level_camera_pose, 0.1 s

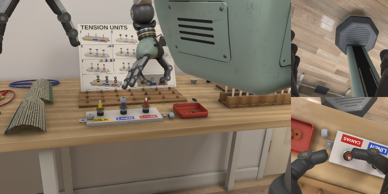R 41 241 793, 22 91 -35, -83 -2 -56, 32, tips 0 -26 129, 23 102 129, 0 24 131, -23 102 129. L -209 74 513, 0 100 0, 81 0 59, 126, tips 0 76 145, 23 -74 147, 0 -74 147, -23 -74 147. Base. Camera 356, 1 34 94, 100 -2 0
R510560448522591465417498444032t500500500i500500500m500500500r500500500 L448519378500600500581500559126t500500500i500500500m500500500r500500500 B500500500

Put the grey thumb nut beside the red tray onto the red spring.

R513561448513599489444498417032m500499500 L448518378500600500581500559126
